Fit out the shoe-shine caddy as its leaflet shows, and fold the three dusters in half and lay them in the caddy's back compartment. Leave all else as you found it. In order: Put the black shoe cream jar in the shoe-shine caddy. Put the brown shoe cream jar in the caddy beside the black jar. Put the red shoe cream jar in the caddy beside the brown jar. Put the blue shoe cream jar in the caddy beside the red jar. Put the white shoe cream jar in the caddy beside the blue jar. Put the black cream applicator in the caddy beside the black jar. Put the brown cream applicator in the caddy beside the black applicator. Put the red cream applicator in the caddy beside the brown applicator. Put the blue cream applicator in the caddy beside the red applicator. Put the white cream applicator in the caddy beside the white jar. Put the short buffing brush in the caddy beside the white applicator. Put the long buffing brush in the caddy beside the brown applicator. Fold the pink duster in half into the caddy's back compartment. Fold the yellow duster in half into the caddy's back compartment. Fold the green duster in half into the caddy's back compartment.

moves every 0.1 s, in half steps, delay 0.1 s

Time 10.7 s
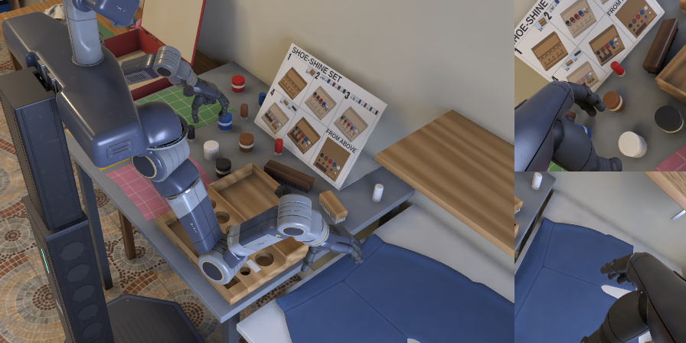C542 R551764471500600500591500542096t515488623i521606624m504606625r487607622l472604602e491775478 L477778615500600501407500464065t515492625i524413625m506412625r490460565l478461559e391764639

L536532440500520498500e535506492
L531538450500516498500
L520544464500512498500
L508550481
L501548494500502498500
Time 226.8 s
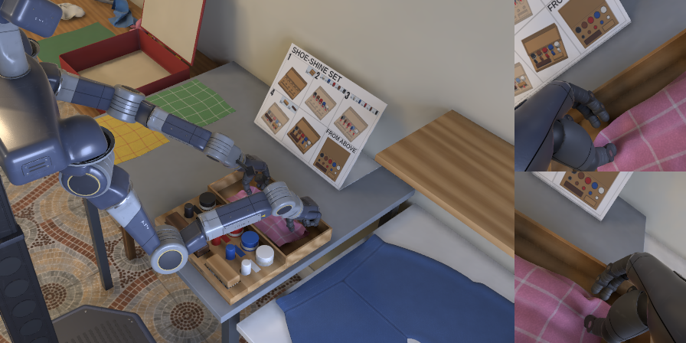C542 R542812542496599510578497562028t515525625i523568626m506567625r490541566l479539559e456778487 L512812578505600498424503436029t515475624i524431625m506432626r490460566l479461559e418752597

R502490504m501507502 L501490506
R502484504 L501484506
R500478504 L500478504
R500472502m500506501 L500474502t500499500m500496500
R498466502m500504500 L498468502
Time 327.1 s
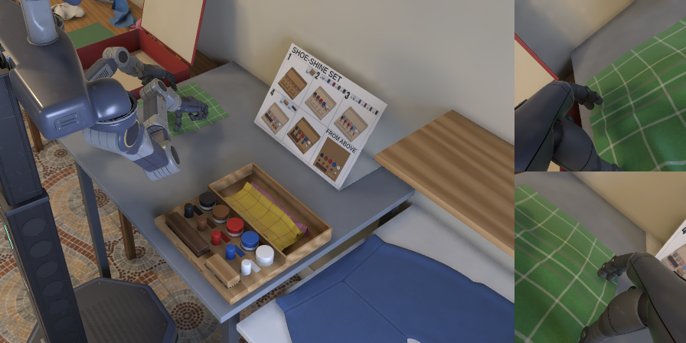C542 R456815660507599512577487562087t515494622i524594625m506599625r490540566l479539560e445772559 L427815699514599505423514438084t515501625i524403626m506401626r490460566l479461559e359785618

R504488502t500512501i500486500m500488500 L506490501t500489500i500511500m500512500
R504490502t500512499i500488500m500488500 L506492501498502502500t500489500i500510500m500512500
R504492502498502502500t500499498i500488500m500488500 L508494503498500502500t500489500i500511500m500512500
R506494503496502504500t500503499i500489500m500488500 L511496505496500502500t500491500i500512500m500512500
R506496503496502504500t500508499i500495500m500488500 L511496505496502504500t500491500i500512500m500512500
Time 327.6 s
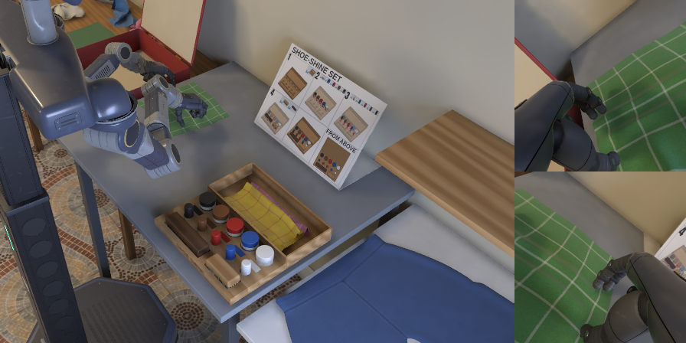C542 R457813661506599511578489561050t515512625i524574625m506580625r490540566l479539560e446771561 L429812700512599503422511439050t515484625i524420626m506419626r490460566l479461559e359784622

R506496503498502504500i500496500m500490500 L511496505t500491500i500506500m500511500
R506496503498502504500t500511500m500495500 L511498505498502504500t500496500i500506500m500506500
R508498503498502502500t500501500m500499500 L511498505496502504500t500499499i500503499m500502499
R506500503498502502500t500507499i499495499m500496499r500500498l500500499 L511498505496502502500t500494498i499506499m500503499r500500499
R506500503498502504500t500504500i499500500m500499500r499500500l501500500 L511498505498502502500t500498500i500501500m500501500r500500501
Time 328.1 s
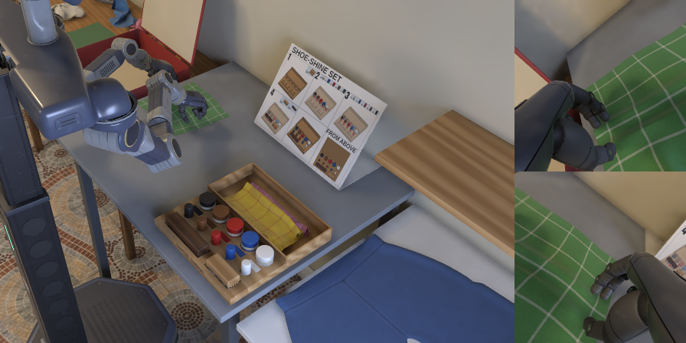C542 R459812662503600508580493560030t515522624i524567625m506567625r490540566l479539560e446768564 L431812702508600500420507440027t515474625i524432626m506432626r490460566l479461559e359782629

R506500501498502504500i500501500l500500501 L508502503498502502500
R504502500498502502500t500499500i500501500m500500501r500500501l500500501 L506504501498500502500r500500501
R502506500498502502500t500507499i500496500m500496499r500500499l500500499 L504506500498500502500t500501500
R502508500t500502500i500500501m500500499r501500500l500500499 L504506500
R502508500t500505499i500499500m500498499r500500499 L502506500
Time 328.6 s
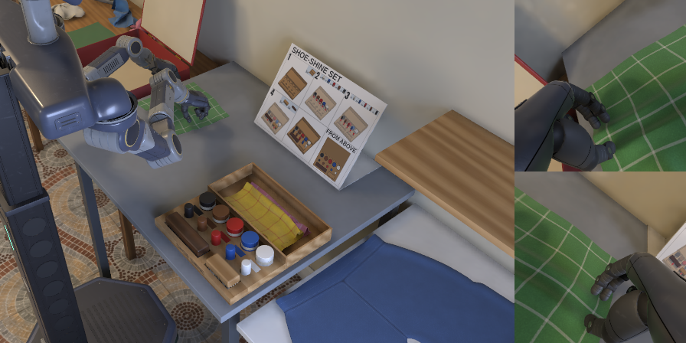C542 R460814664500600506581497558024t515526624i523565625m506565625r490540566l479539560e446767566 L434813703506600497420503441024t515472625i524434626m506433625r490460566l479461559e360781633

R500506498t500498501i500503500m500503501r500500501l500500501 L500508498500500500500
R500504498 L500506498
R500504496
L500500498
hold
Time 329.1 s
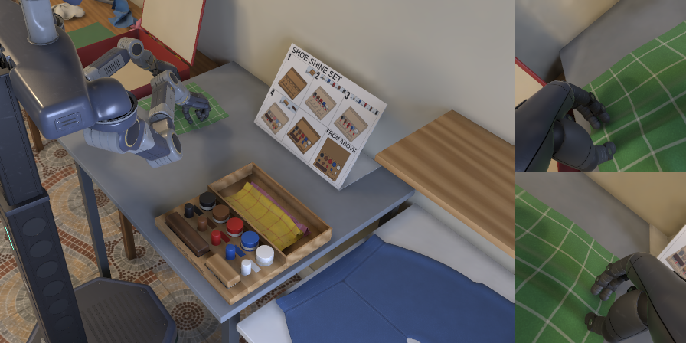C542 R460815664499600506581497558024t515527625i523566625m506566625r490540566l478539560e446767566 L434815704506600497420503441024t515473624i524434626m506433625r490460566l479461559e360781633

L500498496
hold
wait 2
R500502498 L500500498
R500506496498500500500 L500504498
R498506496 L500506498
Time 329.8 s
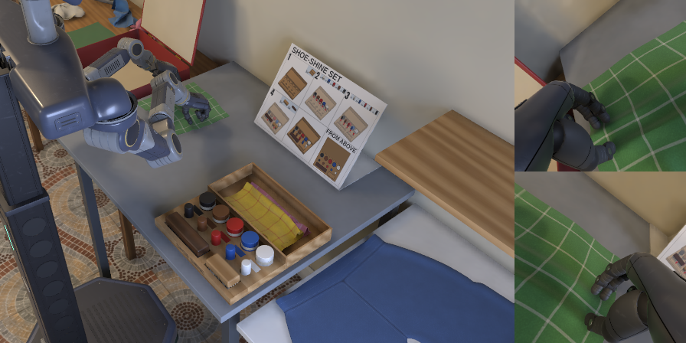C542 R460816664499600506581497558025t515527625i523567625m506567625r490540566l478539560e446767566 L434815703506600497420503441024t515473624i524434626m506433625r490460566l479461559e360781633

R498508496500502502500 L502506496500500502500
L502504496
L500506498
R500508496t500499500m500499500 L500506498
Lt501500500
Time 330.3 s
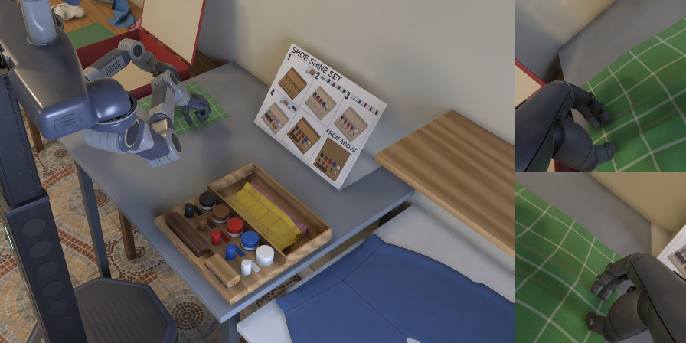C542 R460816664499600506582498558024t515528624i523567625m506567626r490540566l478539560e446766566 L434817703505600497420502441024t514473624i524434626m506433625r490460566l479461559e360781634

hold
hold
R500510496
hold
R499508494498500500500t501499500
Lt502500501
Rm500499499
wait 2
R500508496t500503500i500495500m500496500 Lt501494500i500506500m500505500
Rt500503501 L500504498t500494500
Ri500495500m500496501 Lt500493500i500506500m500505500
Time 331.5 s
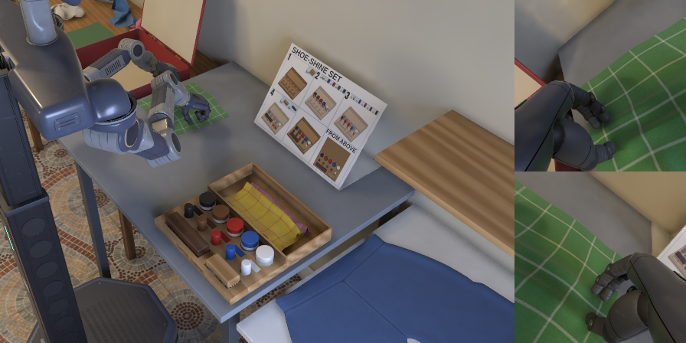C542 R460817664499600505582498558023t515528624i523566625m506566625r490540566l478539560e446766567 L434816704505600497420502441024t515473625i524434626m506434625r490460566l479461559e360780634

Rt501504500i500495500m500496500 Lt500497499i500506500m500505500
Rt501505500i500495500m500496500 Li500506500m500505500
Rt501506500i500495500m500495500 Li500507500m500506500
R502508496t501501500i500495500m500496500 Li500507499m500506499
Ri500495500m500495500 Li500507499m500506499
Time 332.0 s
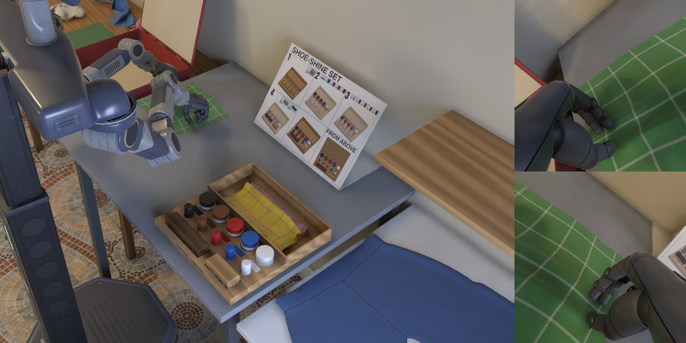C542 R460816664498600505582498558013t514530625i524557626m506558625r490540566l478539560e446766567 L434816703505600497420502441013t515471625i524445626m506443626r490460566l479461559e360780634

R504508496i500494500m500495500 Li500506499m500506500
Ri500494499m500495500 L500506496m500505500
Ri500494499m500495500 Li499503499m500505500
Rm500494500 L500506496t500494499m500503499
Lt501486497i498505498m499506497r500499498l500499499
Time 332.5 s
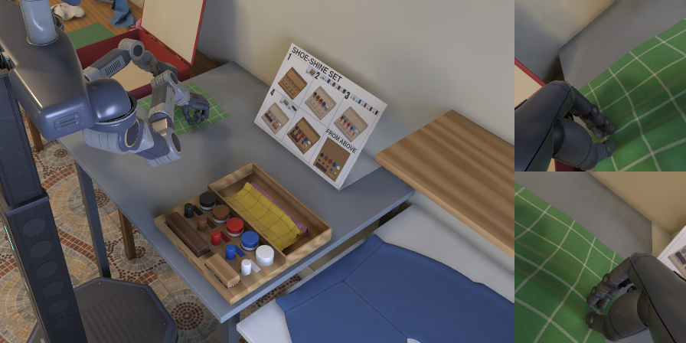C542 R460816664498600505582498558007t515529625i524549625m506552626r490540566l478539560e446766567 L435816704505600497420502441004t515470625i524452625m506449626r490460566l479461559e360781634

Rt501512497i499498499m499496498r500500499l501500499 Lt502480494i497508497m499509495r500500497l501500497
Rt501520494i498494497m499493495r500500497l501500497 Lt502480492i497508496m499510494r500500497
Rt502524492i497492496m499491494 Lt502481493i497508496m499511495r500500497l501499497
R497506494r500500497l501500497 Lr500500497l501500498
R500506496t502515494r500500497l501500497 Lr500500497l500500498
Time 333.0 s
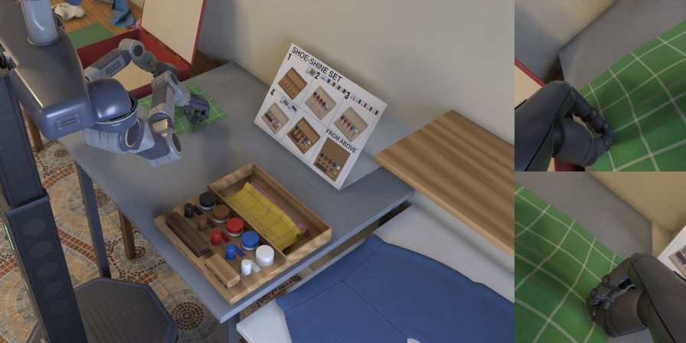C542 R460817664499600505582498558000t515540622i523546624m506546623r490540564l479539558e446766566 L435817704505600497420503441000t515463623i523456623m506450625r490460563l479461556e360781634

Rt502515494i497492497m498494497r500500497 Lr500500497l500500498
Ri497491496r500500497l500500498 L496508498t503482493m500511494l500500498
Rr500500497l500500498 Lr500499497l500499498
R502508496t502516494m500494497l500500498 Ll500499498
Rm500494497r500501497l500501498
